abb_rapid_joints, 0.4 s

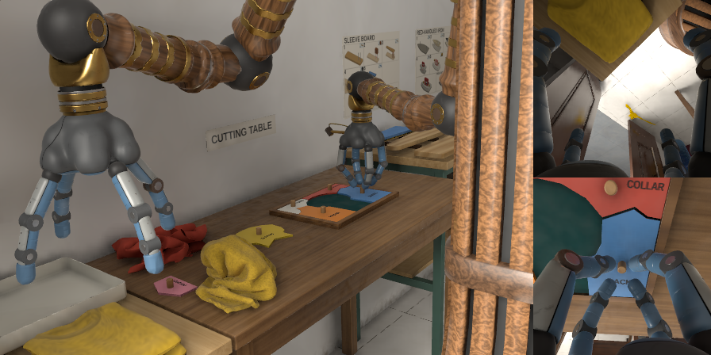R joints 37 5 -9 94 1 -99 101, 518 -482 51, 0 0 -100, -64 -77 0, 32, tips 0 -26 178, 26 0 178, 0 26 178, -26 0 179. L joints -28 50 111 133 -47 -104 -17, 302 516 242, 0 0 -100, 0 -100 0, 195, tips 0 110 179, 110 0 179, 0 -110 179, -110 0 179. Torso joints 524. Base. Camera -351 898 514, 65 -72 -26, -75 -66 -6
T_ROB_R: MoveAbsJ [37.1,5.3,-8.7,94.1,1.0,-99.1,101.5], vmax, fine, tool0;
T_ROB_R: g_MoveTo 31.8;
T_ROB_R: Set_thumb [0.0,-25.8,178.5];
T_ROB_R: Set_index [26.0,0.3,178.4];
T_ROB_R: Set_middle [0.3,25.5,178.5];
T_ROB_R: Set_ring [-25.7,-0.4,178.8];
T_ROB_L: MoveAbsJ [-28.1,50.1,111.0,133.3,-47.4,-103.8,-17.5], vmax, fine, tool0;
T_ROB_L: g_MoveTo 195.4;
T_ROB_L: Set_thumb [0.0,109.7,178.9];
T_ROB_L: Set_index [109.8,0.0,178.8];
T_ROB_L: Set_middle [0.0,-109.8,178.8];
T_ROB_L: Set_ring [-109.8,0.0,178.8];
Set_torso [523.7];
Set_base [0.0,0.0,0.0];

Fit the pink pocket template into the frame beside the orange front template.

T_ROB_R: MoveAbsJ [35.0,4.6,-10.2,100.0,0.8,-104.6,97.6], vmax, fine, tool0;
T_ROB_R: Set_thumb [0.0,-25.7,178.2];
T_ROB_R: Set_index [25.9,0.3,178.6];
T_ROB_R: Set_middle [0.3,24.9,178.7];
T_ROB_R: Set_ring [-25.0,-0.4,178.6];
Set_base [0.1,-0.1,0.0];
